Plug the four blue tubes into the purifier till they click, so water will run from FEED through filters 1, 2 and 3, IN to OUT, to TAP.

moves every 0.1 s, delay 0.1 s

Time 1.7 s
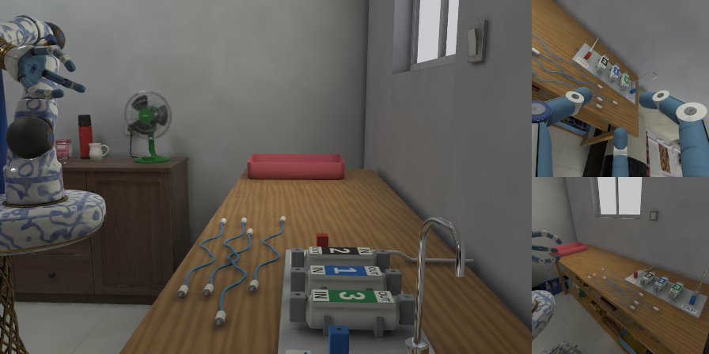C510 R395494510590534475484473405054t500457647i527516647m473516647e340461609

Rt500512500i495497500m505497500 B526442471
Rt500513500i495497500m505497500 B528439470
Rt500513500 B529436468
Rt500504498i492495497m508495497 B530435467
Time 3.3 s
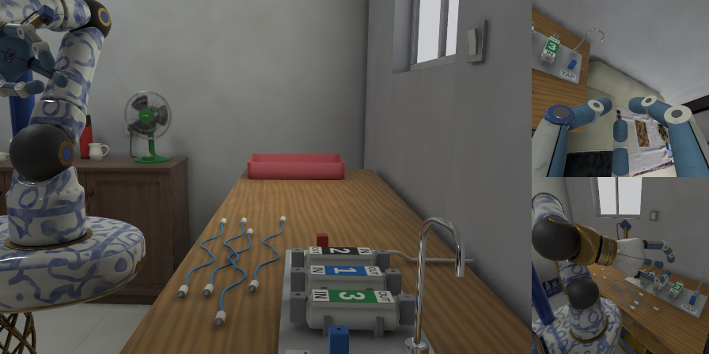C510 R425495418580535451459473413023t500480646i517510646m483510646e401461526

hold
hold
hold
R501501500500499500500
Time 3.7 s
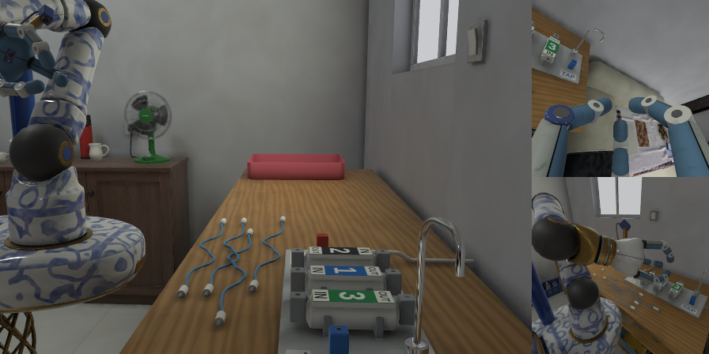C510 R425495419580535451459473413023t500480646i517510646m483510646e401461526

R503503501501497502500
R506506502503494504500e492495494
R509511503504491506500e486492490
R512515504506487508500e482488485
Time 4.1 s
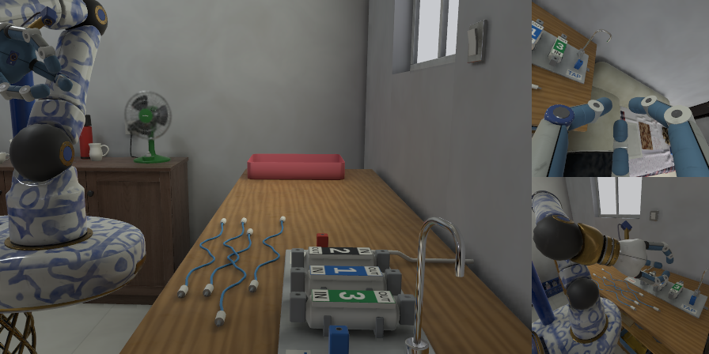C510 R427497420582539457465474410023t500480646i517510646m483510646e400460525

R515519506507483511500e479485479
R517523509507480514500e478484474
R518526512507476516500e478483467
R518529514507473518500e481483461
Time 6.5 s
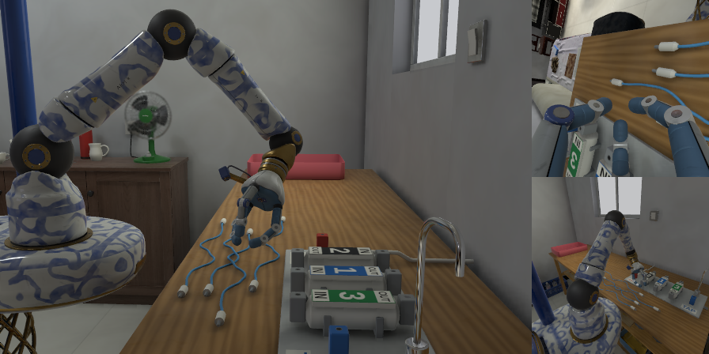C510 R491572473470564430524577559023t500480646i517510646m483510646e454473492

R515515534495480501500
R510511526496485500500
R506508518497490500500
R503504511499495500500
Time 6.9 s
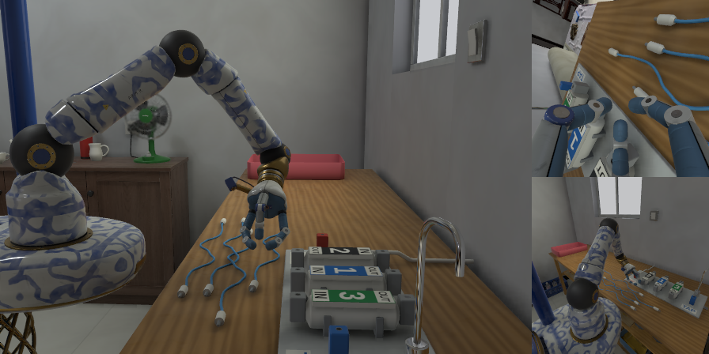C510 R497577487489558419508582557023t500480646i517510646m483510646e457481505

R501501504500498500500
hold
hold
R499503496500501500500
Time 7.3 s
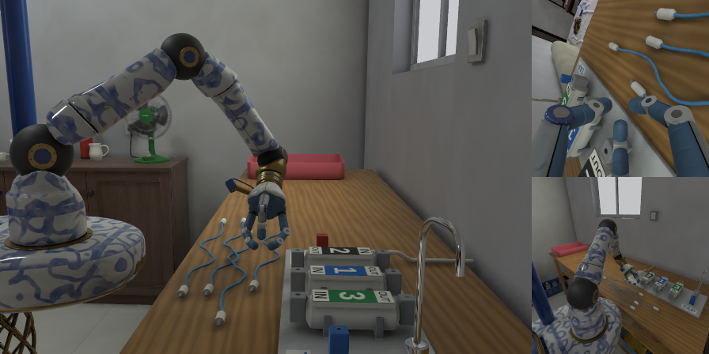C510 R497578489491557419506582557023t500480646i517510646m483510646e456482507

R498507493501503499500
R496512488503506499500
R495517484504507499500
R495521481504508499500
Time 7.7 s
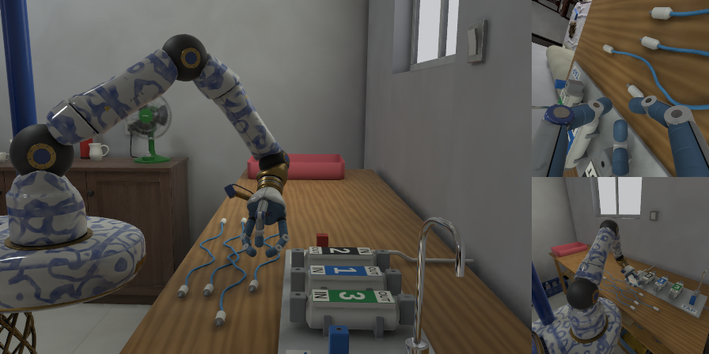C510 R496582485487560421510580559023t500480646i517510646m483510646e458483505

R494522481504508499500
R495520484504507499500
R496517489503505499500
R498514494
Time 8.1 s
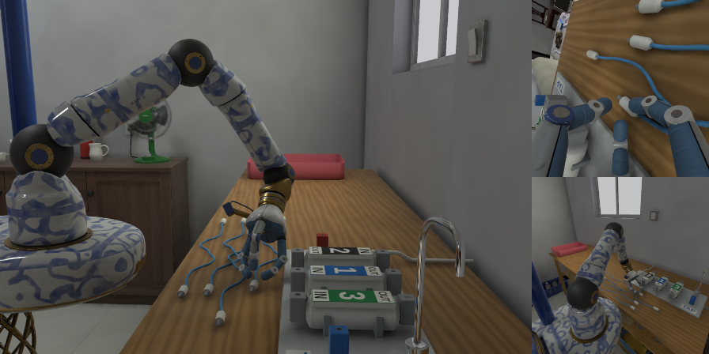C510 R494591478480564426517577561023t500480646i517510646m483510646e461486501

R500511497
R500508498
R500505499
hold
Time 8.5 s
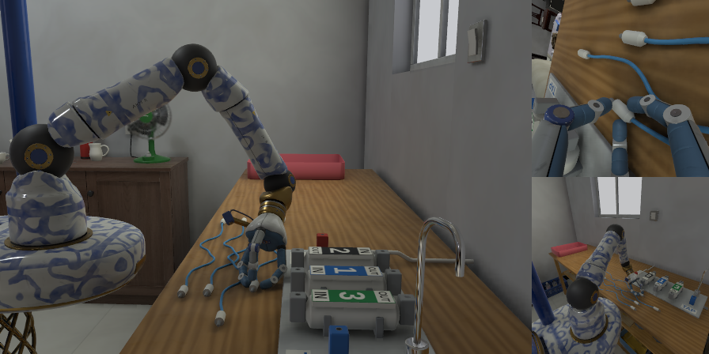C510 R493595477479564426518577562022t500480646i517507646m483508646e463488500

Ri500504501
Ri500505501m499504501
R499503498i500506501
Ri490498501m510497501
Ri478491491m522490491
Ri480492491m520491491
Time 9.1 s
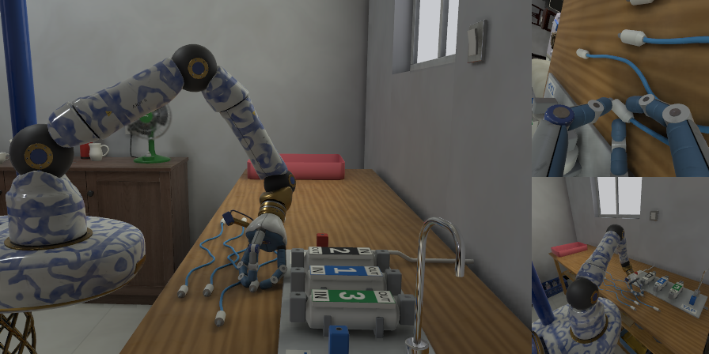C510 R494595477479565427518576562020t500480646i516506646m484506646e463488500

Ri482497492m518496491
Ri483500493m518499492
Rm518500492
hold
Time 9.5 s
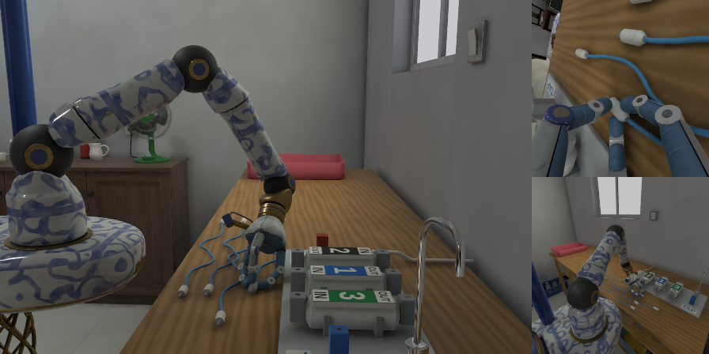C510 R493596477479564426518577562015t500480646i513501646m487502646e463489500

hold
hold
hold
Ri480496488m520495488
Ri479496488m521495487
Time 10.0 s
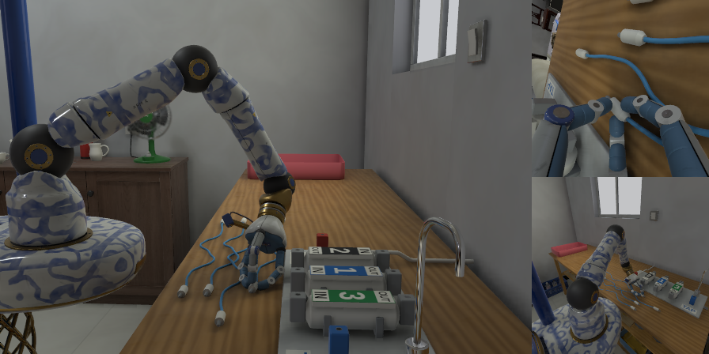C510 R493596477479564426518577562015t500480646i513502646m487502646e463489500

hold
Ri479498489m521497488
Rm521498489
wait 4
R500496500501500500500
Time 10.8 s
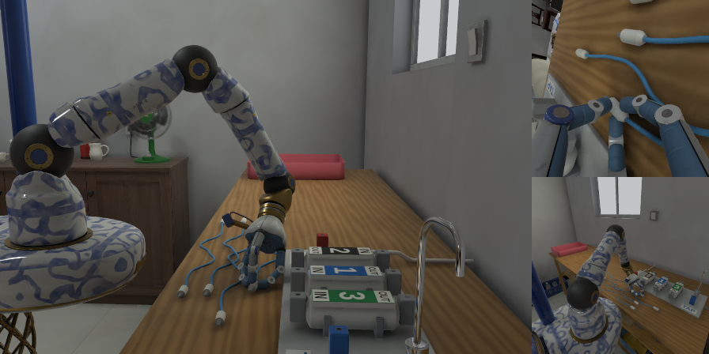C510 R493596477479564426518577562014t500480646i513500645m487501646e463489500

R500492500503501500500
R501485498505501498500
R502477497508501497500
R504466495512501496500
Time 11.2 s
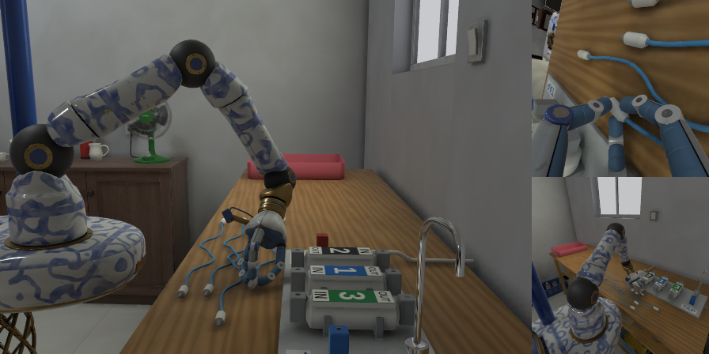C510 R494593477479567429520574564014t500480646i513500645m487501646e462485498

R508457492516502495500
R511450488519503494500
R514447486521503494500
R520449484523502493500
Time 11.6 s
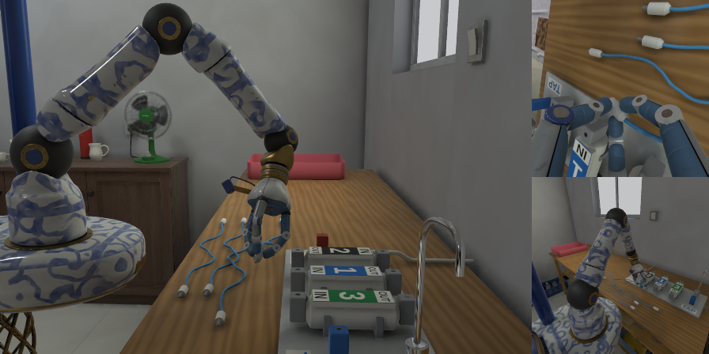C510 R497576474483583446526556578014t500480646i513500645m487501646e451468486

R526454482523502493500
R532463479523503493500
R539473477523503493500
R545483474524502492500
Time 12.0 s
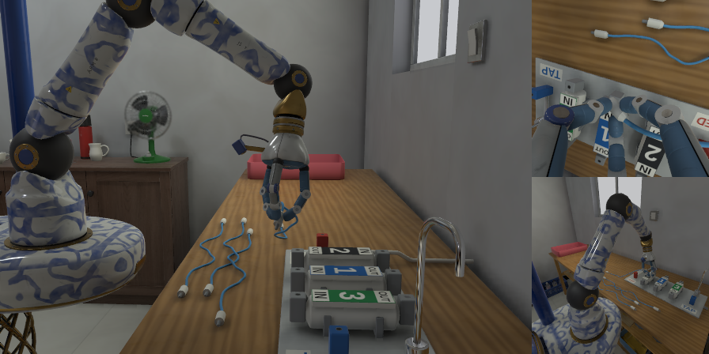C510 R509557468491597478533524591014t500480646i513500645m487501646e441460472

R549493474524502492500
R550502476525503492500
R550510480525503492500
R547518484525503491500
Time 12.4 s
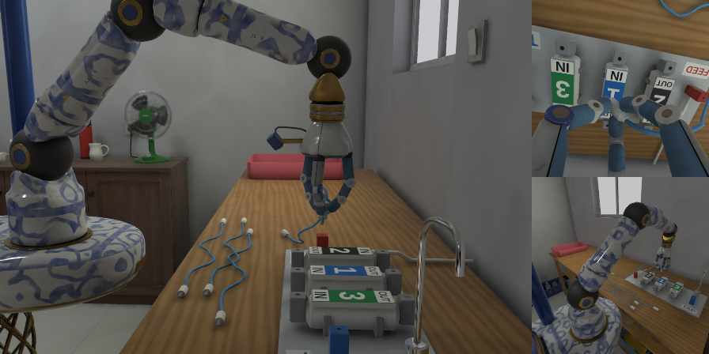C510 R533552459502599517538483591014t500480646i513500645m487501646e453474452

R545524487524503491500
R541528489524503491500
R536529492522502492500
R528525494519502493500
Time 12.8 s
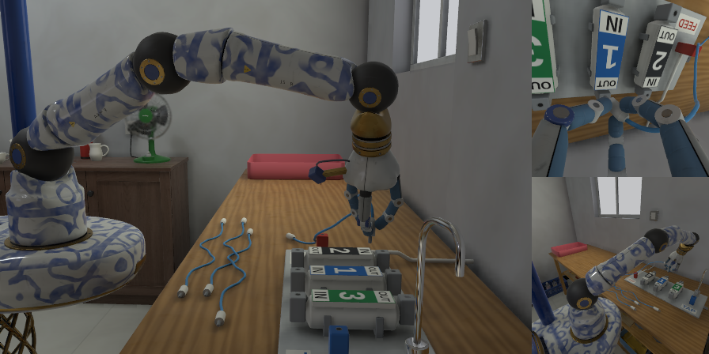C510 R551560454514586549537450578014t500480646i513500645m487501646e464501441

R520521497515502495500
R511516498510502497500
R505511500505501498500
hold
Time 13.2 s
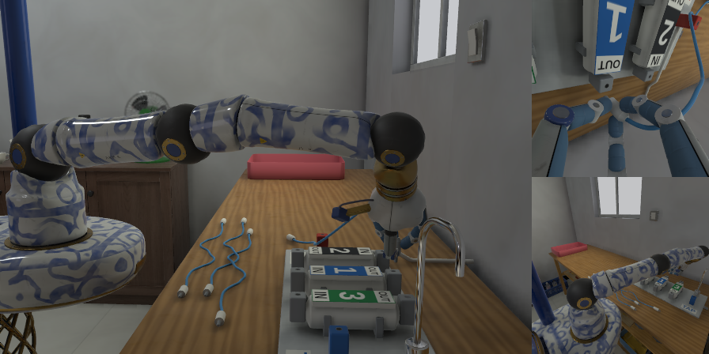C510 R558567453520575563535434567014t500480646i513500645m487501646e469519441

R500502501501500500500
hold
hold
R500500500
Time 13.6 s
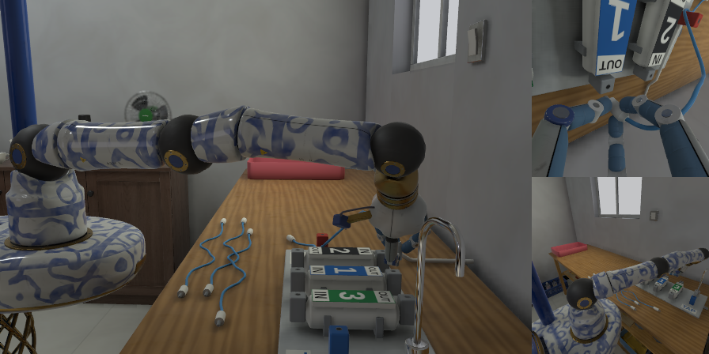C510 R559568453520573565535433565014t500480646i513500645m487501646e469521441

hold
R499503503
R497506506
R496506507
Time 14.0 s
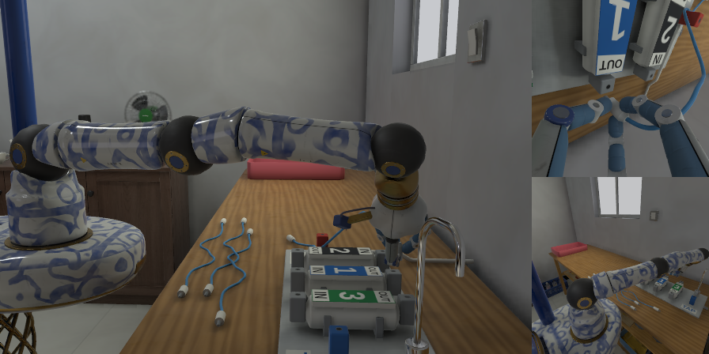C510 R559569454520573565535433565014t500480646i513500645m487501646e469520441

R497506507
R500505505
R503505504
R504505504
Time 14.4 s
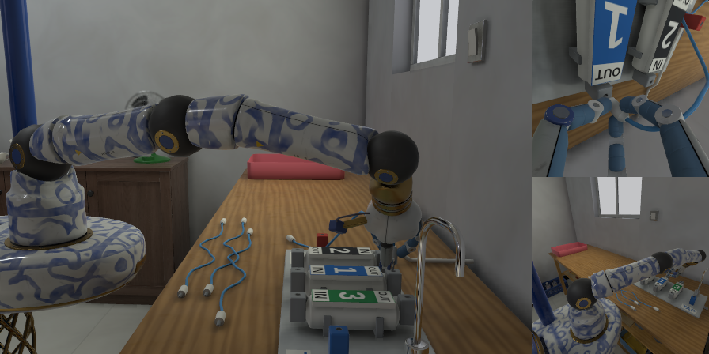C510 R558571456520573565535433565014t500480646i513500645m487501646e467514438

R503505503501500500500
R501504500
R500506499
R499508499
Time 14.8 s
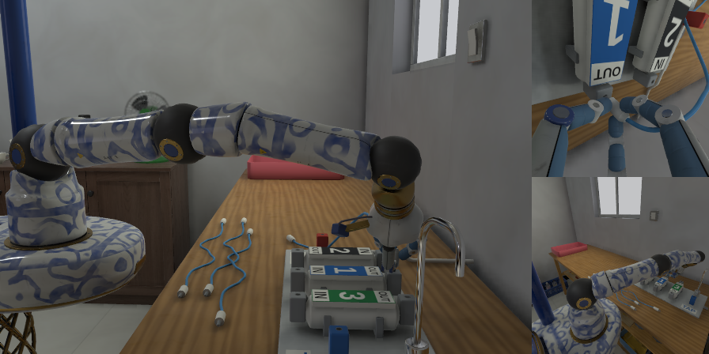C510 R559573457520573565535432565014t500480646i513501645m487501646e468517439

R499508499
R500507499i479496489
Rm521496489
hold
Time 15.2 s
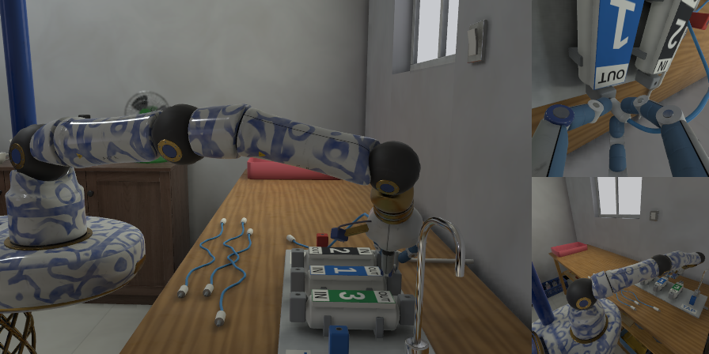C510 R558574457521573565535432564015t500480646i513502645m487502646e468517439

hold
R500504500i489497495m511498495
R500503501498500501500i499500500m501500500
R500501501492500501500t500499500i501500500m499500500
R500498502485500501500t500498500i501501500m499500500
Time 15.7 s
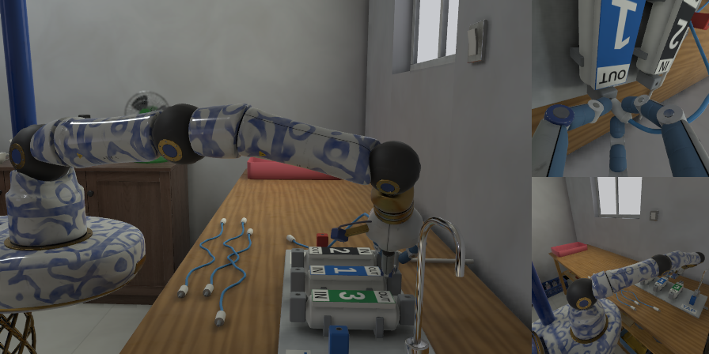C510 R559575457520576562536435567017t500480646i515502646m486503646e468515439

R500494503480501502500t500497500i501501499m499501499
R501493503478501502500t500497500i501502500m498502500
R501492503476501502500t500499500i501502500m498502500
R500492503476501502500t500502500m499501500
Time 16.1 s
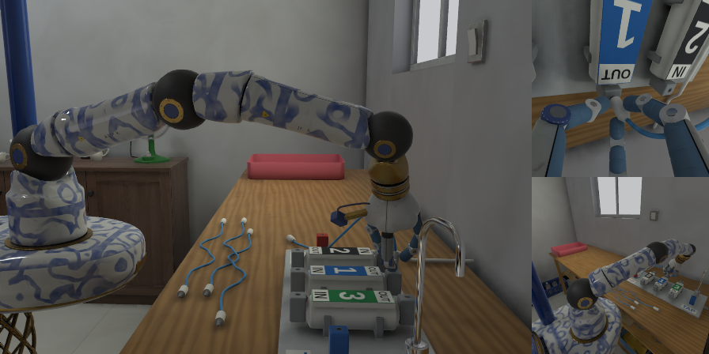C510 R559574457519590540537456582021t500477646i516503646m484504646e467504444

R500493503476502502500
R501494503477502502500i501502500m499501500
R501494503480501502500i502504500m498504500
R501495502485500501500i502505500m498505500
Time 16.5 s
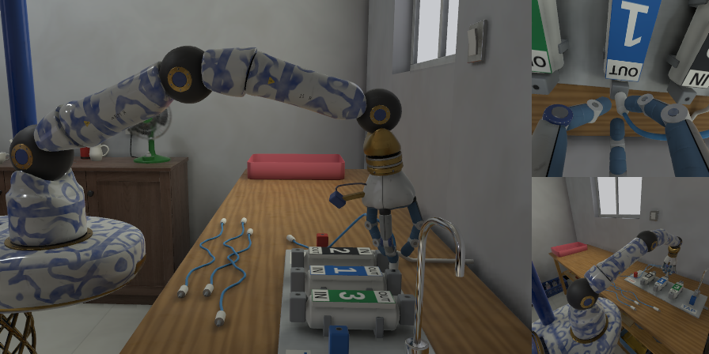C510 R559572458518598508539486591021t500479646i517505646m483505646e467493457

R500498501491500501500
Ri501503501m499502501
Rt500499500
Rm500501500
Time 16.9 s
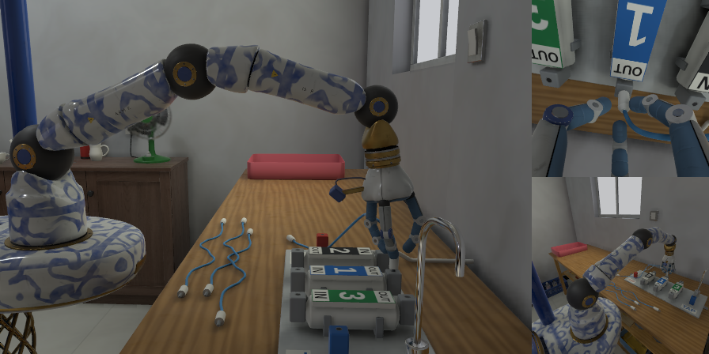C510 R559571458517599497539496592026t500479646i519510647m481510647e468492463

Rt500502500i498499500m503499500
R499499502t500509500i493496500m505498500
R498499504t500508500i493496500m507497500
Rt500511495i484491492m516491492
R499500502t500501500i498499500m502499500
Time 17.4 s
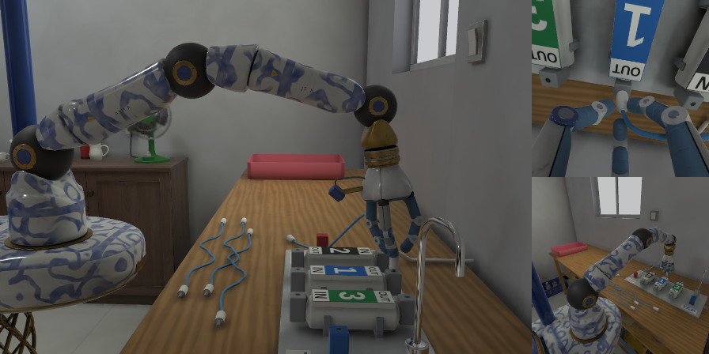C510 R558571459517599497539496592016t500485646i514508647m486508647e468491464

R500500500t500501500i497499499m502499499
R500500499t500504499i493497497m506497497
R499502498m508496496
R499503498i494497497m505497497
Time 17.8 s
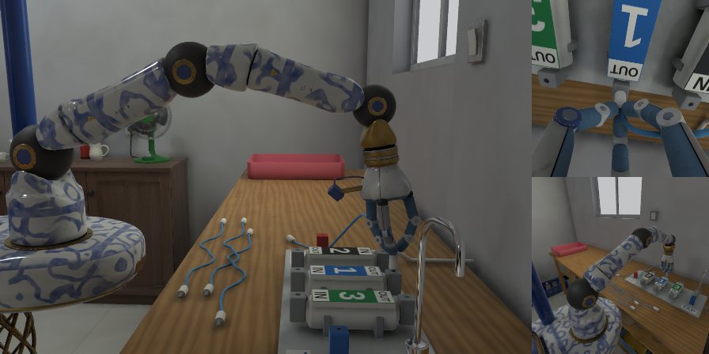C510 R558571459517599497539496592004t500490645i509505645m491505645e468491464

R500506499t500501499i496498498m504498498
R501509499
R500512499
R500514499t500502500
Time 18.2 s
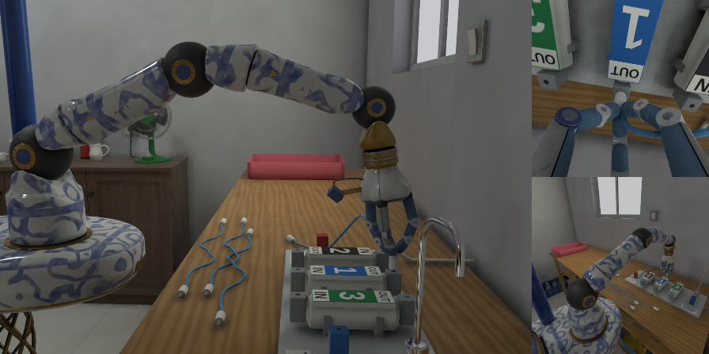C510 R558571459517599497539496592004t500490644i509504645m491504644e468491464

R501514500
R501515500m503499500
hold
hold
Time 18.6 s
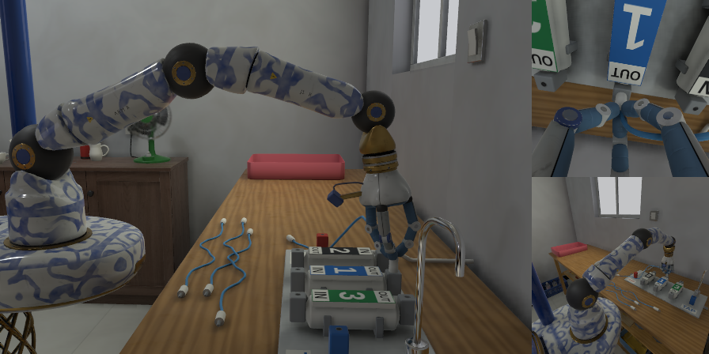C510 R558573459518598497539496592004t500490644i509505645m492504643e468491464

hold
R500506500500500500500t500501500i496499499m502499500
R499501500t500496501i501501500m498502502
R499500500t500492502i506504501m493504503
R499500499t500491502i508505502m492505503
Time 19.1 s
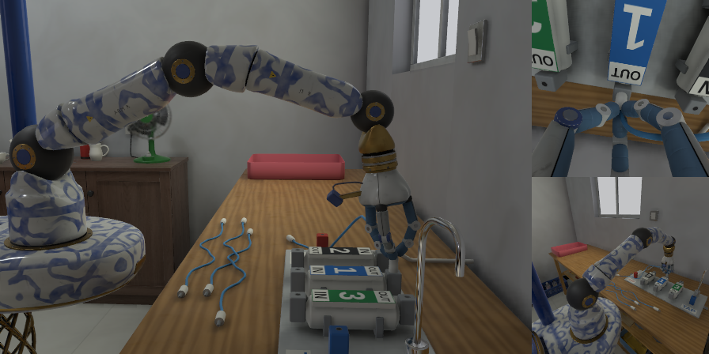C510 R558573459518598497539496592005t500489645i509505645m491505644e467490464

R499497497m493505502
R497494494500501500500m496503501
R494492488i501501500m499501500
R492490483500502501500
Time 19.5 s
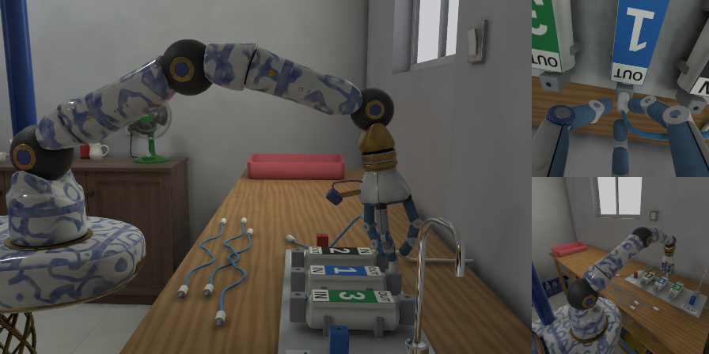C510 R557572457518598497540496592023t500481647i517509647m483510647e467490463

R489487482500504502500
R487485484500507503500
R486482493499512504500
R485481503499516506500
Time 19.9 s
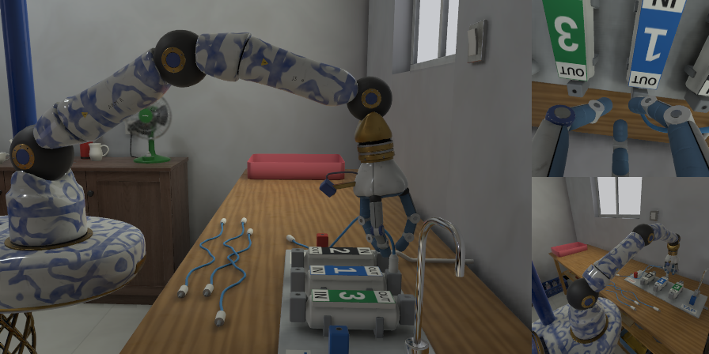C510 R553567450515599496545497589023t500481647i517510647m483510647e464486460

R484481517499521508500
R483481527499524510500
R481485533498526511500
R479489536498526511500
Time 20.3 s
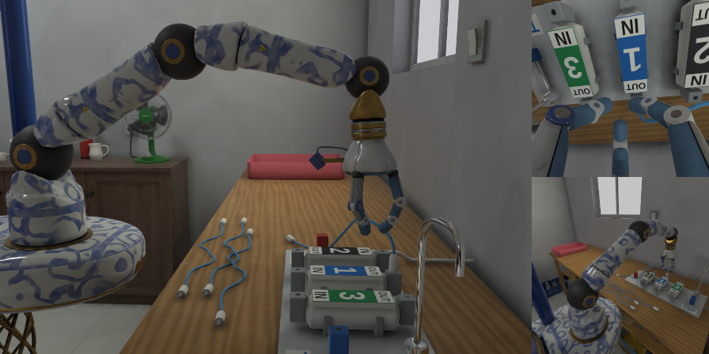C510 R546559455503600492568504573023t500481647i517510647m483510647e463483466

R477494538498526511500
R476497540499527511500
R477500539499527511500
R477501539499527512500
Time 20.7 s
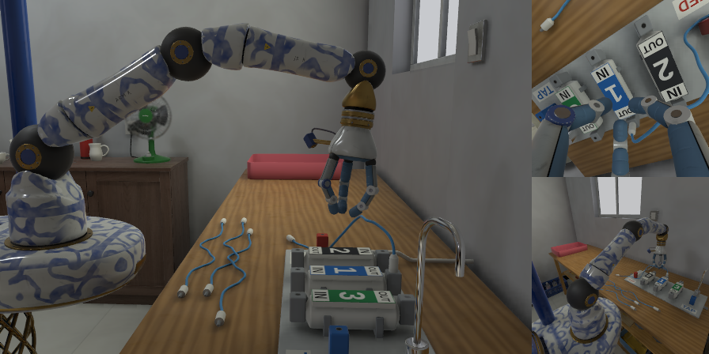C510 R534555473482598493591520537023t500481647i517510647m483510647e465484477

R478501538499526512500
R480501538500526511500
R483504537501526510500
R487508537503526510500
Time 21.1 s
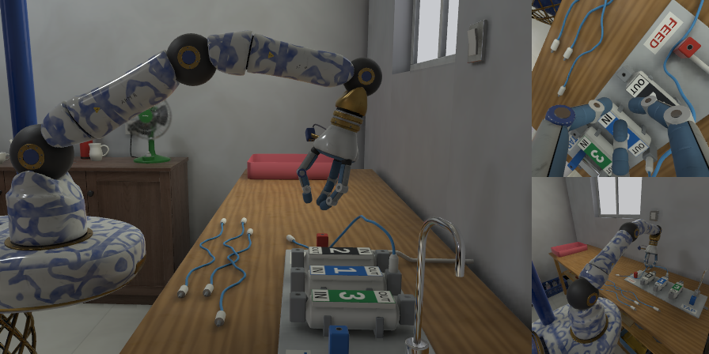C510 R525555487466594500594534505023t500481647i517510647m483510647e466486481

R493512537505527510500
R497515538506526509500
R501518538507526508500
R504520538508527508500
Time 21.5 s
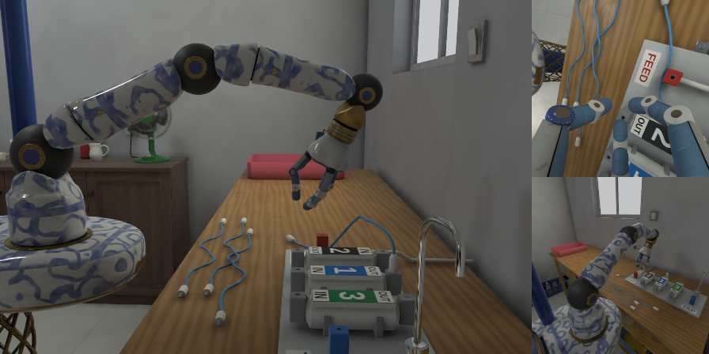C510 R521559503456588519584547473023t500481647i517510647m483510647e468490483

R505522539509528508500
R504522538509527507500
R501521539509528507500
R499522538509528507500
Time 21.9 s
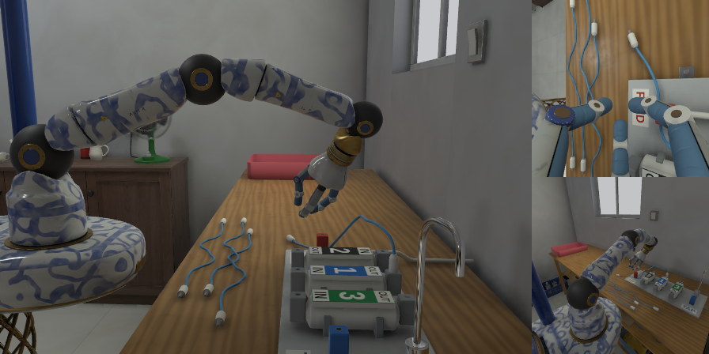C510 R522568520458579545561561450023t500481647i517510647m483510647e470495482

R496523534508526507500
R493523529507525506500
R493522522506521505500
R495519515505517504500
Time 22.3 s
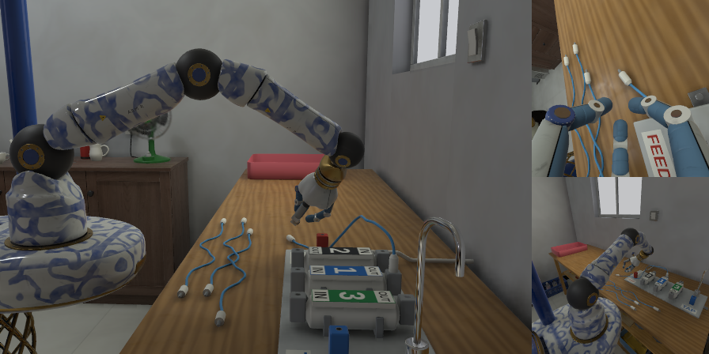C510 R520577535471569566532572438023t500481647i517510647m483510647e469491481

R497515508504511503500
R499511503502507501500
hold
R499501500500501500500
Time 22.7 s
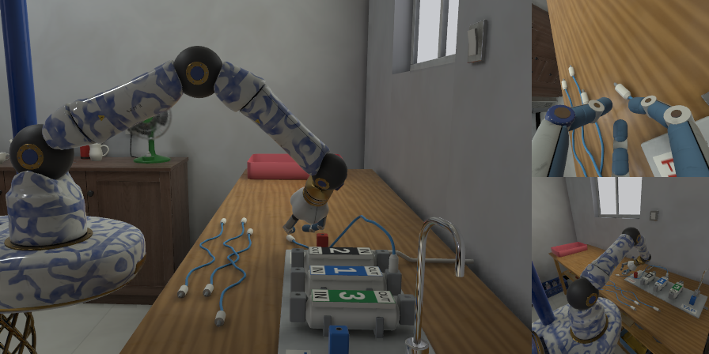C510 R519584539481564574516577438023t500481647i517510647m483510647e469491479

hold
R500500500
hold
R499502504
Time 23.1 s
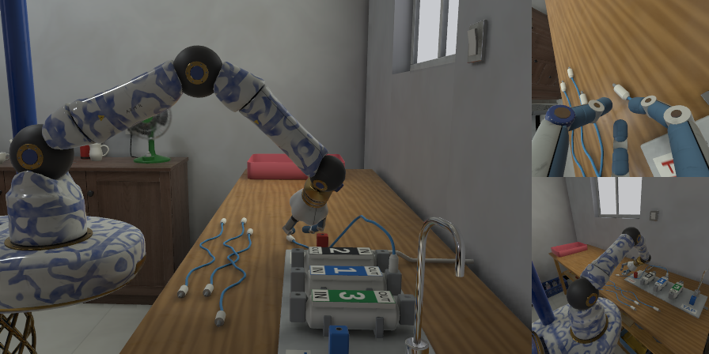C510 R519584539481564574516577438023t500481647i517510647m483510647e469491479

R497505509500498500500
R495509516500497500500
R494513521500496500500
R494515521500496500500
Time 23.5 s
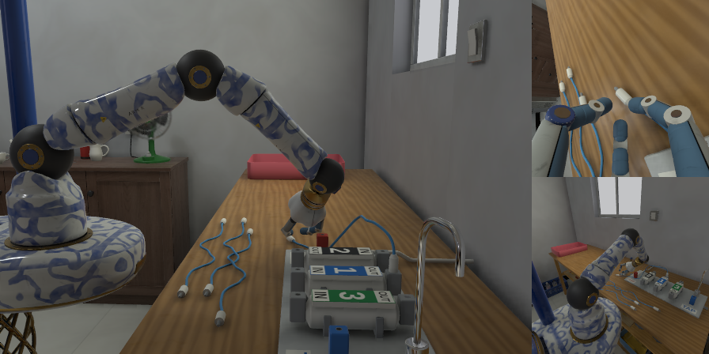C510 R518586544479564574518577438023t500481647i517510647m483510647e469493481

R495515517
R497514511500499500500
R498512506
R499509502
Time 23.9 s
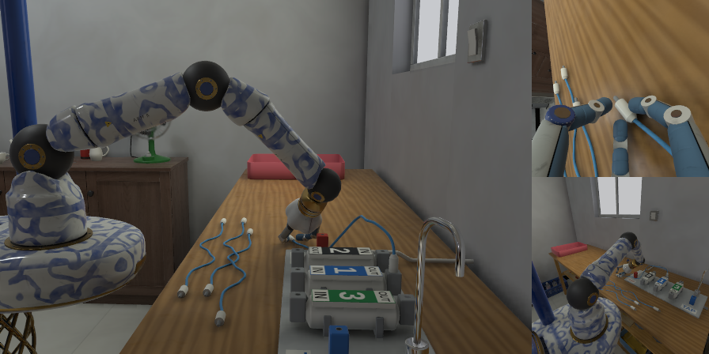C510 R515593550476564573520577439023t500481647i517510647m483510647e471498485

R500505501
hold
Ri501503501m500503501
hold
Ri502504501m500504501
Ri489496500m510497501
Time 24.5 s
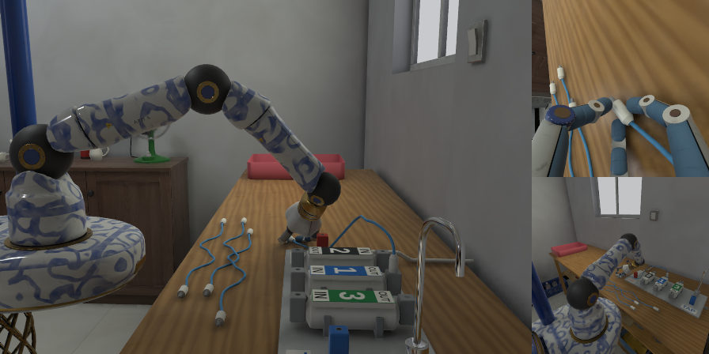C510 R515594550476564573520577439021t500481647i516507646m483507646e472499486

Ri479490491m522490491
Rm520491491
Ri482495491m518496491
Ri483499492m518500492
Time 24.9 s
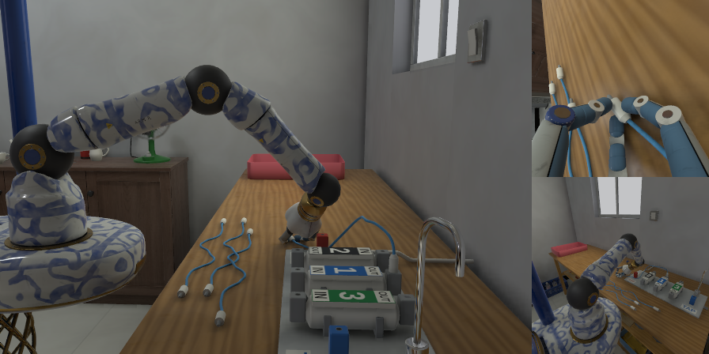C510 R515595551476564573520577439015t500481647i513502646m487501647e472499486

hold
hold
hold
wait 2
Ri480496489m520496488
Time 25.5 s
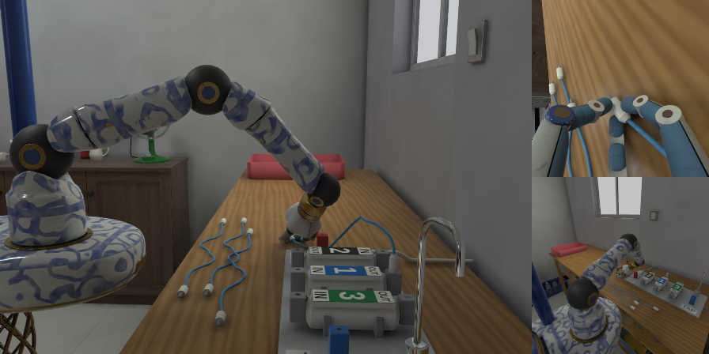C510 R515595550476564573520577439014t500481647i513502646m487502647e472499486

Ri479496488m521496487
hold
Rm521497489
Rm521498489
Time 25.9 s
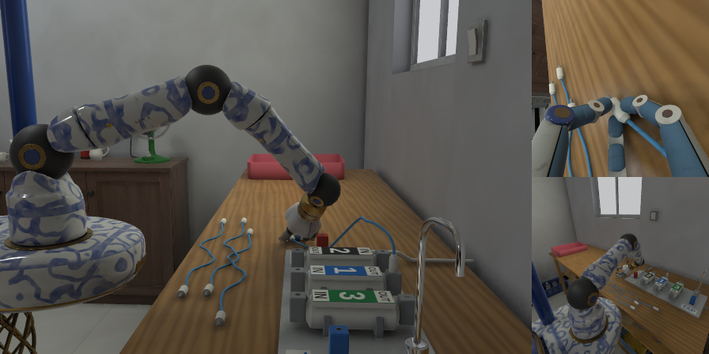C510 R515595550476564573520577439014t500480647i513501646m487501645e472499486

hold
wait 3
R500497500499500499500
R500492499497500499500
R501485497494501498500
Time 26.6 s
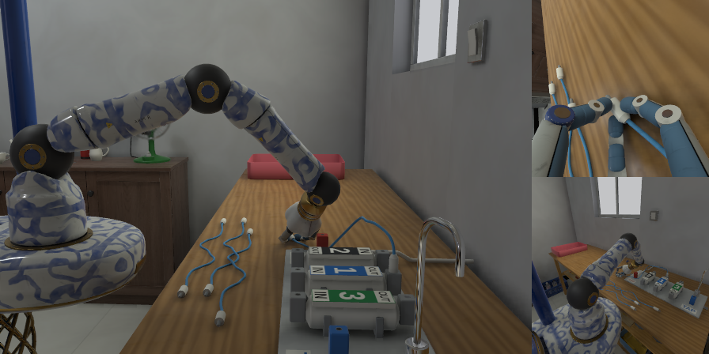C510 R515593550477566572520575437014t500480647i513501645m487501645e471498486

R503479494491501498500
R507471488486501497500
R512464482480502495500
R516461474476503494500
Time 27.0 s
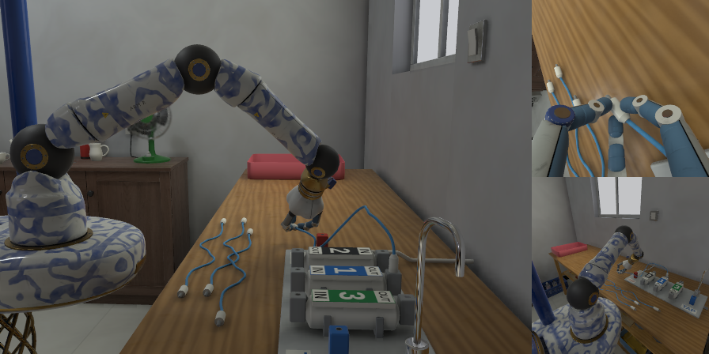C510 R519583545482579558523561424014t500480647i513501645m487501645e464486491

R521460467474503494500
R525465461473503494500
R528472458472503494500
R529480456472503493500
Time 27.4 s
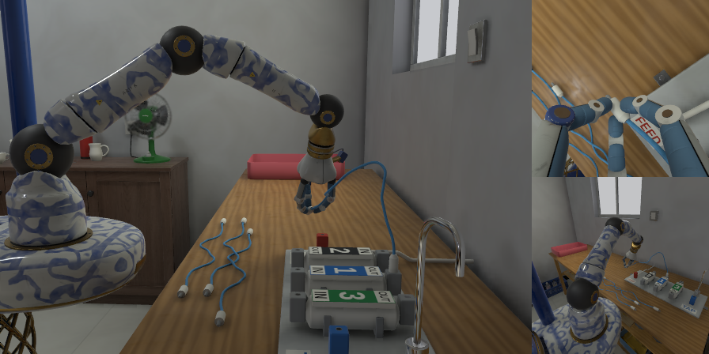C510 R528570531491595530524531408014t500480647i513501645m487501645e459480497

R530488455473503493500
R531494453473503493500
R531497453472502494500
R531499454472502494500
